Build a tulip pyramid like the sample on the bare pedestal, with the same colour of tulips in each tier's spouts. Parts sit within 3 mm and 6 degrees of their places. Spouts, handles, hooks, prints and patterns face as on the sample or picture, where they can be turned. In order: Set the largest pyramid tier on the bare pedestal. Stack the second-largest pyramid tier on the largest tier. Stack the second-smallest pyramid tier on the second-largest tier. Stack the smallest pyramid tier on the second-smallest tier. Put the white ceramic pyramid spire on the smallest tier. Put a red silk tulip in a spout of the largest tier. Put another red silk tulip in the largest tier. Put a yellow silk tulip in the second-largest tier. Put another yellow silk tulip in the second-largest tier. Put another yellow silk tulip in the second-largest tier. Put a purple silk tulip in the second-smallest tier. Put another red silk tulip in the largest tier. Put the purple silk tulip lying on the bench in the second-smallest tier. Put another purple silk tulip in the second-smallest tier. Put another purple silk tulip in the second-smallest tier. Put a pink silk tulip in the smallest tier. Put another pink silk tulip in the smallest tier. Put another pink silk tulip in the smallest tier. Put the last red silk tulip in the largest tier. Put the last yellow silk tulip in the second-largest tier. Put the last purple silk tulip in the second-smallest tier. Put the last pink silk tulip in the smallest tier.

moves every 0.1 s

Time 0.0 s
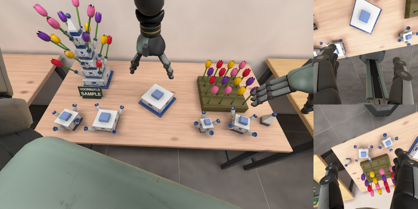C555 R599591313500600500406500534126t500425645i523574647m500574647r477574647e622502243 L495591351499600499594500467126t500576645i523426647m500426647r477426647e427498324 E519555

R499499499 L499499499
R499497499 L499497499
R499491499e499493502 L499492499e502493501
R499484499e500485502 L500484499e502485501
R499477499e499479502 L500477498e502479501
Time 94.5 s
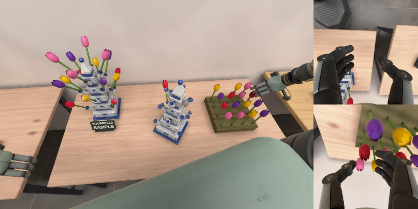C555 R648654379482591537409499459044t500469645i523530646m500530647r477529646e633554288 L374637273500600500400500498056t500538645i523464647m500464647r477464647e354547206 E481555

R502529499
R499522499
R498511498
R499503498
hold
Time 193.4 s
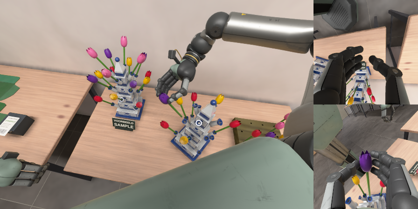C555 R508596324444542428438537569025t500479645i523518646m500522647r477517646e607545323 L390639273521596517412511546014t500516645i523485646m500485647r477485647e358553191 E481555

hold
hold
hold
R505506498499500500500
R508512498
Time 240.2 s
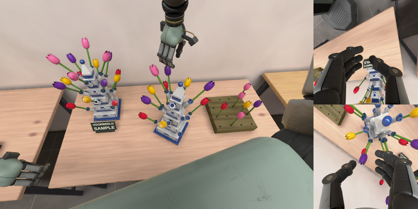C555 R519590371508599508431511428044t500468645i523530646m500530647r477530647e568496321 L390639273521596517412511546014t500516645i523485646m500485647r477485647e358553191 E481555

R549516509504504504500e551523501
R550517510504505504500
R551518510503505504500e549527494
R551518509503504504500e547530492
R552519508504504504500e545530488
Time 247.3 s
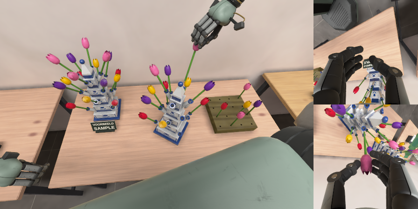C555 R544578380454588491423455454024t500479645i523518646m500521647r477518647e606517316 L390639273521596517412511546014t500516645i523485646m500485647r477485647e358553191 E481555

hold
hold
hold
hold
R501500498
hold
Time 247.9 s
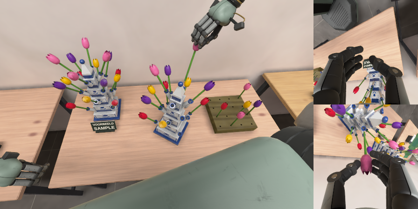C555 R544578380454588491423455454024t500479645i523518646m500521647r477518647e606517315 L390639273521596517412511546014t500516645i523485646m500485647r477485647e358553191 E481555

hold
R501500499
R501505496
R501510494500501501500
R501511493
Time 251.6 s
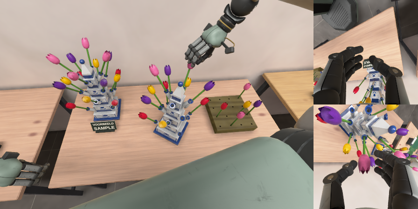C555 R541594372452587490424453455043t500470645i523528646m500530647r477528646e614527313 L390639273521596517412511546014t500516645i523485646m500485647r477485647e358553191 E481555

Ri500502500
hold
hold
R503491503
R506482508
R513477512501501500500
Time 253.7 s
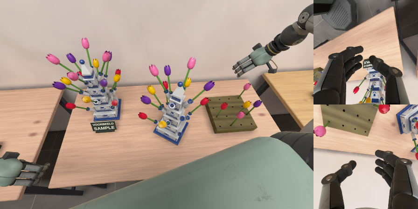C555 R615625390471593523412484455045t500468645i523530646m500530647r477530647e627545301 L389640273521596517412511546014t500516645i523485646m500485647r477485647e358553191 E481555

R545528506506503495500
R545528507507503496500
R545529507507502496500
R543530506506502496500
R540534505505503496500
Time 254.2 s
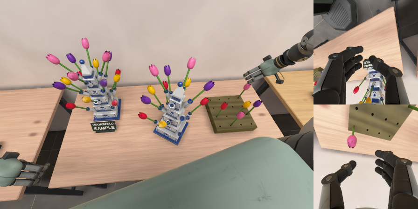C555 R639642394480592534410496457045t500468645i523530646m500530647r477530647e626550302 L389640273521596517412511546014t500516645i523485646m500485647r477485647e358553192 E481555

R533537505505502496500
R520538503
R508536500502501499500
R500531499
R499523498
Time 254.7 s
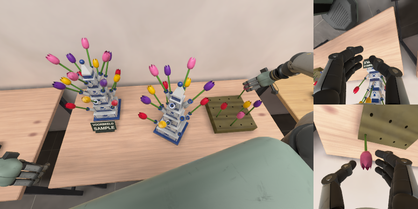C555 R647660396483591537409500459045t500468645i523530646m500530647r477530647e621560308 L389640273521596517412511546014t500516645i523485646m500485647r477485647e358553191 E481555

R499511498
R499502499
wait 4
R499498499
hold
hold
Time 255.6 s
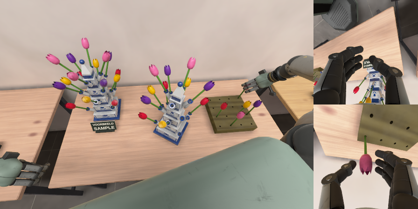C555 R647663396483591538409500459045t500468645i523530646m500530647r477530647e620562309 L389640273521596517412511546014t500516645i523485646m500485647r477485647e358553191 E481555

hold
Rt500503500i500497500m500497500r500496500
R501499498t500506500i500494500m500493500r500493500
Rt500509500i500491500m500490500r500490500
Rt500511500i500489500m500489500r500489500
Rt500510500i500490500m500495500r500495500
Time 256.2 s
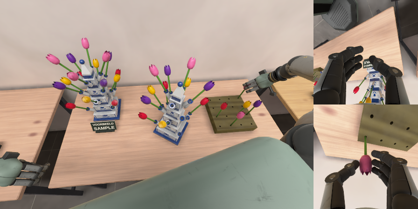C555 R647663396483591538409500459026t500477645i523520646m500520647r477519647e620562309 L389640273521596517412511546014t500516645i523485646m500485647r477485647e358553192 E481555

R499497499t500504500i500496500m500495500r500495500
R499490499t500501500i500501500m500498500r500499500
R499480499t500503499i500501500m500496499r500497499
R499468498t500505498i500499499r500497498
R497461496500498500500t500506498i500497499m500495498r500496498
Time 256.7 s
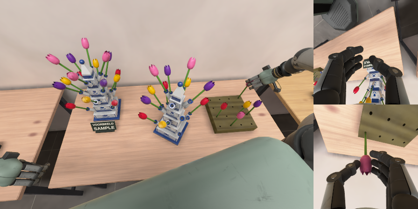C555 R647654395483591538409500459023t500479645i523517646m500520647r477517646e623557306 L389640273521596517412511546014t500516645i523485646m500485647r477485647e358553191 E481555

R489458487501494501500r500496499
R480458477503489502500i500499500m500496499
R474461469504485502500
R471464466504482502500
R470467465504481502500
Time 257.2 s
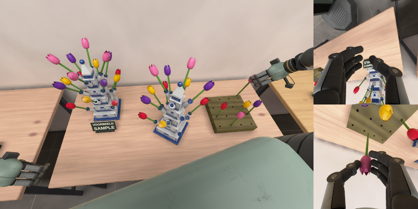C555 R636635384473589538420501440021t500480644i523516646m500518647r477516646e634553286 L389639273521596517412511546014t500516645i523485646m500485647r477485647e358553192 E481555

R469470465503482502500
R469470465503482502500
R468470465504481502500
R468470464504481503500
R468470464504481503500e504493475
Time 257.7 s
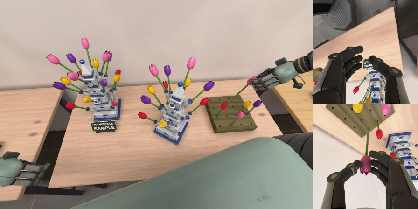C555 R617617363457584532447505415021t500480644i523516646m500518647r477516646e639556268 L389640274521596517412511546014t500516645i523485646m500485647r477485647e358553192 E481555

R467470465505481503500e503485474
R465470466505481503500e503483477
R464469468505481503500e502481480
R463470469506482503500e499479479
R462470471506482504500e500476480
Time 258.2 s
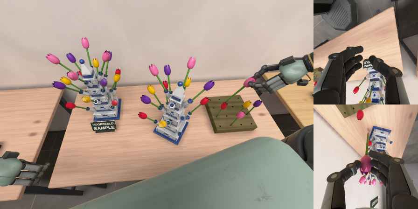C555 R598601346444579524478513403021t500480644i523516646m500518647r477516646e640547255 L389639274521596517412511546014t500516645i523485646m500485647r477485647e358553192 E481555

R462470471506482504500e499483484
R461471473507483505500e499494486
R460471476508483505500
R459471477508483505500
R458472478509484506500
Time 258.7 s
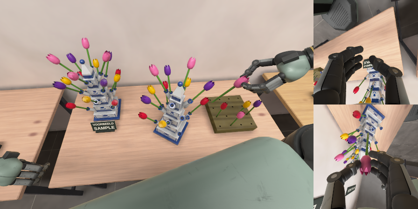C555 R576585333432572515508527404021t500480644i523516646m500518647r477516646e639543248 L389640274521596517412511546014t500516645i523485646m500485647r477485647e358553192 E481555

R459476480508485506500
R461481482507486505500
R469490488506489504500e501509506
R479499494504493503500
R489502497
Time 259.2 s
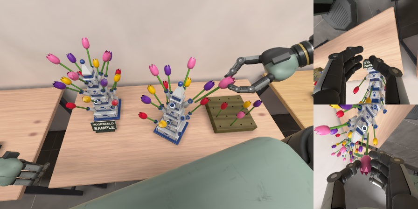C555 R559579327426566509524538411021t500480644i523516646m500518647r477516646e640547249 L390640274521596517412511546014t500516645i523485646m500485647r477485647e358553192 E481555

hold
hold
hold
hold
hold
hold
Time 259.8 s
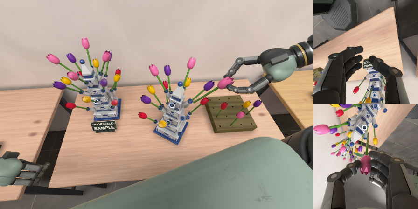C555 R559579327425566508524538411021t500480644i523516646m500518647r477516646e640547249 L389639274521596517412511546014t500516645i523485646m500485647r477485647e358553192 E481555

R501500499
R501500499
R501500499
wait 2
R500502499502500500500
R500505500503501500500
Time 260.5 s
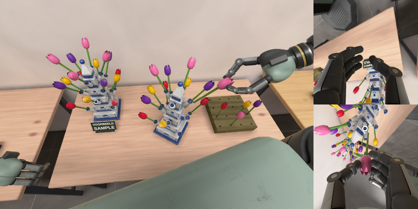C555 R559580327425566509524539411021t500480644i523516646m500518647r477516646e640547249 L389640274521596517412511546014t500516645i523485646m500485647r477485647e358553192 E481555

R500506500504502501500
R500507500505502501500
R499506500505502501500
R500505500504502501500
R500503499
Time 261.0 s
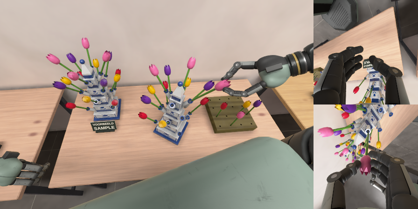C555 R558584328425563517520547414021t500480644i523516646m500518647r477516646e639549243 L389639274521596517412511546014t500516645i523485646m500485647r477485647e358553192 E481555

R500501499501501500500
hold
hold
R500502500
R499504501
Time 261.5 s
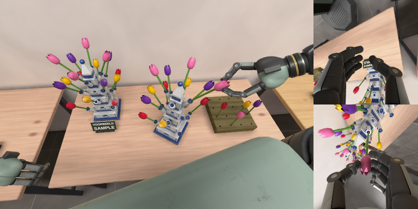C555 R558585328425564518519547414021t500480644i523516646m500518647r477516646e639549243 L389640274521596517412511546014t500516645i523485646m500485647r477485647e358553192 E481555

R498506501
R497506501
R497506501
R497506500
hold
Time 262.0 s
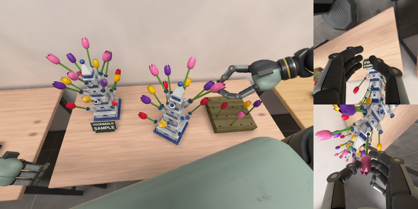C555 R556588329425564518519547414021t500480644i523516646m500518647r477516646e639549244 L389640274521596517412511546014t500516645i523485646m500485647r477485647e358553192 E481555

hold
R500499499
hold
R500500499
R497505500
R494510502
R493513503
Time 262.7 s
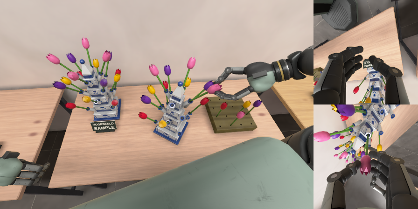C555 R554592330425564518519547414021t500480644i523516646m500518647r477516646e639549246 L389639274521596517412511546014t500516645i523485646m500485647r477485647e358553192 E481555

R494513503
R495510502
R496508501
R498504500
hold
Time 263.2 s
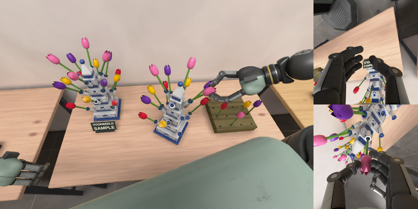C555 R552596332425564518519547414021t500480644i523516646m500518647r477516646e640548249 L389639274521596517412511546014t500516645i523485646m500485647r477485647e358553192 E481555

hold
hold
hold
hold
Rt500502499m500498499r500499500
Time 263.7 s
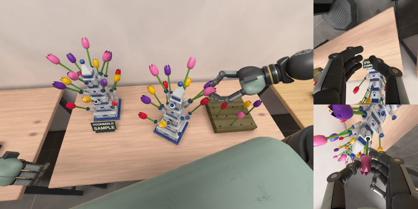C555 R552596332425564518519547414021t500480644i523516646m500518647r477516646e640548249 L389640274521596517412511546014t500516645i523485646m500485647r477485647e358553192 E481555

Rt500501500m500499500r500499500
Rt500499500i500501500m500501500r500501500
Rt500499500m500501500
Rt500499500i500502500m500502500r500501500
Rt500498500i500502500r500502500
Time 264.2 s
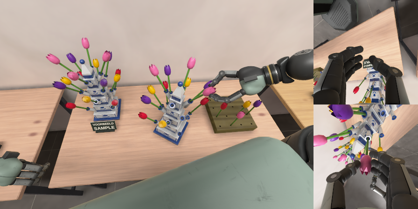C555 R552596332425564518519547414024t500479645i523517646m500520647r477518647e640548249 L389640274521596517412511546014t500516645i523485646m500485647r477485647e358553192 E481555

Rt500495500i500506500m500505500r500506500
Rt500491500i500510501m500508500r500510500
Rt500491500i500511501m500509500r500510500
Rt500494500m500506500
hold
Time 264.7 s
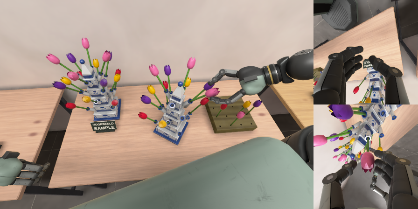C555 R552596332425564518519547414042t500470645i523528647m500529647r477528647e640548249 L389640274521596517412511546014t500516645i523485646m500485647r477485647e358553192 E481555

hold
Rr500501500
hold
hold
hold
R501498498
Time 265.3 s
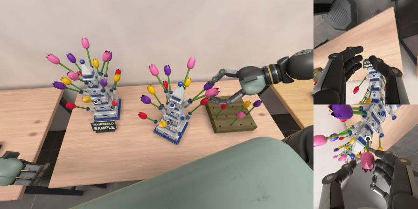C555 R552596332425564518519547414044t500469645i523529647m500530647r477530647e640548249 L389640274521596517412511546014t500516645i523485646m500485647r477485647e358553192 E481555

R504492496
R508484494e500503491
R512476492e499502488
R515470490e499502487
R513473491
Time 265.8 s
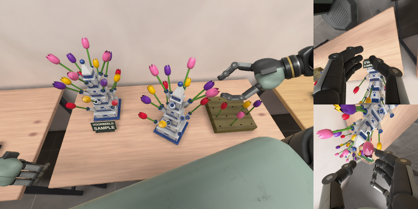C555 R557586329425564518519547414044t500469645i523529647m500530647r477530647e639549243 L389639274521596517412511546014t500516645i523485646m500485647r477485647e358553192 E481555

R510480494
R505489497
hold
R500500499
hold
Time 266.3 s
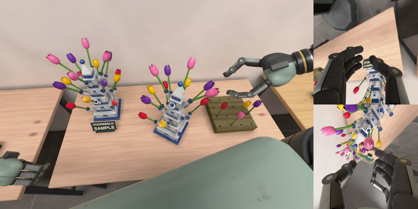C555 R560581327425564518519547414044t500469645i523529647m500530647r477530647e639549242 L389640274521596517412511546014t500516645i523485646m500485647r477485647e358553192 E481555

hold
B495498500
B486494500
B477489500
R505498495501500500500 B468484501
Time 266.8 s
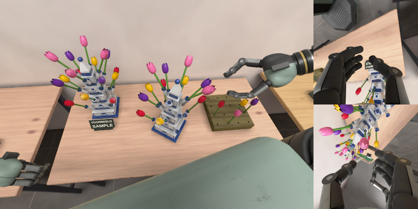C555 R560581326425564518520547414044t500469645i523529647m500530647r477530647e639549241 L390640273522596517412512546014t500516645i523485646m500485647r477485647e358553192 E481555

B459480501
B452477501
R502500499 B447475500
B443473501
B440472501
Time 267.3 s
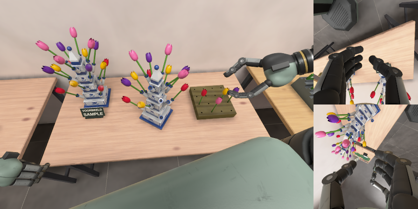C555 R560581327425564518520547414044t500469645i523529647m500530647r477530647e639549241 L390640273521596517412511546014t500516645i523485646m500485647r477485647e358553192 E481555

B440472501
B441472500
B444473501
B446475501
B452478501
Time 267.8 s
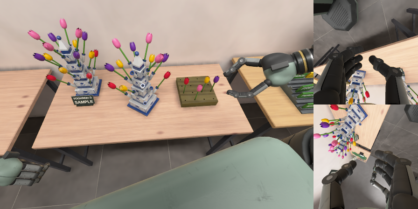C555 R560581327425564518519547414044t500469645i523529647m500530647r477530647e636549244 L389639274521596517412511546014t500516645i523485646m500485647r477485647e355553195 E481555

B458481500
B466484500
B476488500
B485492500
hold
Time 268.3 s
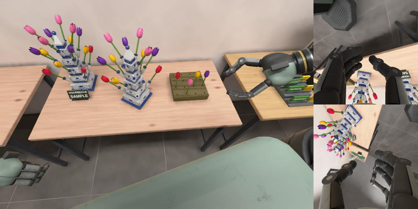C555 R559581328425563518519548414044t500469645i523529647m500530647r477530647e637549243 L389639274521596517412511546014t500516645i523485646m500485647r477485647e356553194 E481555

hold
hold
hold
hold
hold
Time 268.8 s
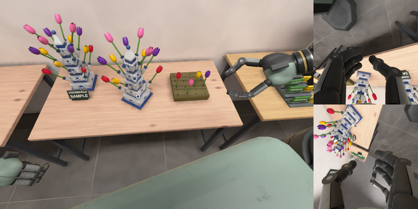C555 R560581327425564518520547414044t500469645i523529647m500530647r477530647e639549241 L390640274521596517412512546014t500516645i523485646m500485647r477485647e358553192 E481555

hold
hold
hold
hold
R498504506499502499500
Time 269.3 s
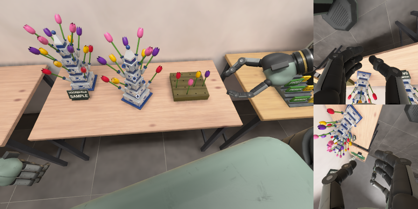C555 R560581328425564518519547414044t500469645i523529647m500530647r477530647e639549241 L389640274521596517412511546014t500516645i523485646m500485647r477485647e358553192 E481555

R497510514497504499500
R495516525496507498500
R493521533495510498500
R491526539494511497500
R490528542493512497500
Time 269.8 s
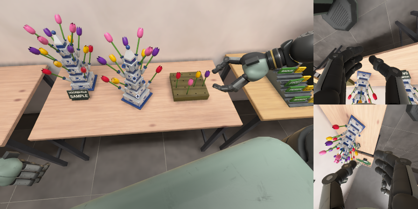C555 R556593345431569523507538408044t500469645i523529647m500530647r477530647e640547257 L389640274521596517412511546014t500516645i523485646m500485647r477485647e358553192 E481555

R489528543493513497500
R490527542493513496500
R490527542493512496500
R490527542493512497500
R490528543493513497500
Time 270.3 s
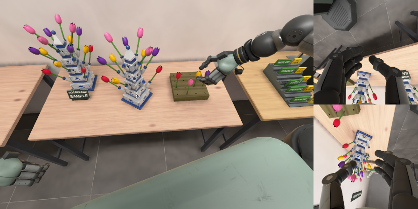C555 R551609368441576527488524404044t500469645i523529647m500530647r477530647e635549283 L390640274521596517412511546014t500516645i523485646m500485647r477485647e358553192 E481555

R490527543493513496500
R490527543493513496500
R489527543493513496500e473507544
R489528543493512496500
R490526543494512497500
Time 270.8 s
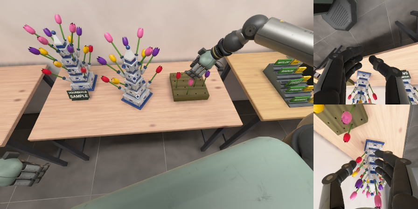C555 R545625393453584527467512406044t500469645i523529647m500530647r477530647e622553308 L390640273521596517412511546014t500516645i523485646m500485647r477485647e358553192 E481555

R490528542493512497500
R490528542493512496500
R490529542494512496500
R491530540494512497500
R492531535494511497500
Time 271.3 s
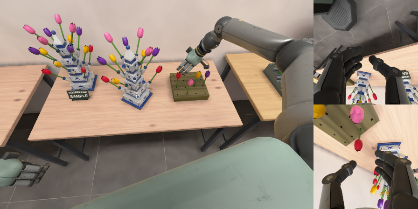C555 R540641415463590525447502415044t500469645i523529647m500530647r477530647e598560328 L390640273521596517412511546014t500516645i523485646m500485647r477485647e358553191 E481555

R493530529496509497500
R496526518498506498500
R499520508499503499500
R501510503
hold
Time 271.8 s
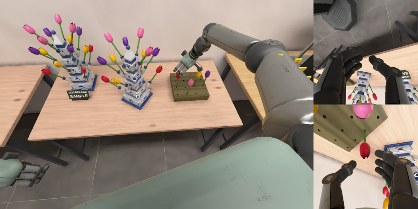C555 R539652423467591524441500419044t500469645i523529647m500530647r477530647e581565336 L390640273521596517412511546014t500516645i523485646m500485647r477485647e359553191 E481555

R501499498
hold
hold
R501506500
R501513501
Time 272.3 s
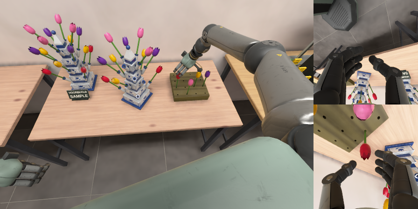C555 R539654423468592524441500419044t500469645i523529647m500530647r477530647e580565336 L390640273521596517412511546014t500516645i523485646m500485647r477485647e358553191 E481555

R501519500
R500522500
R501521499
R500515498
R501507498
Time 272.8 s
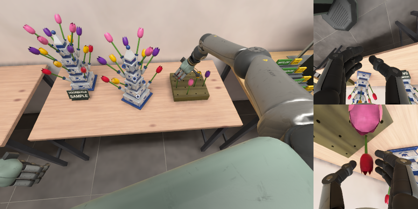C555 R539665423467591524441500419044t500469645i523529647m500530647r477530647e575571336 L390640273521596517412511546014t500516645i523485646m500485647r477485647e358553191 E481555

R501502498
hold
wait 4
R501498498
hold
hold
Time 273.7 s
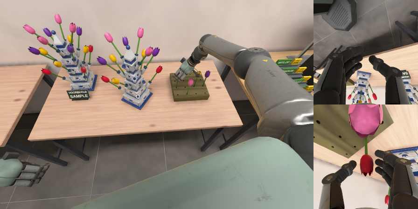C555 R539665424467591524441500419044t500469645i523529647m500530647r477530647e575571336 L390640273521596517412511546014t500516645i523485646m500485647r477485647e358553191 E481555

hold
R500498498t500501500i500498500m500498500r500498500
R500498497t500505500i500495500m500494500r500494500
Rt500508500i500492500m500491500r500491500
Rt500511500i500490500m500489500r500489500
Rt500506500i500496500m500496500r500496500
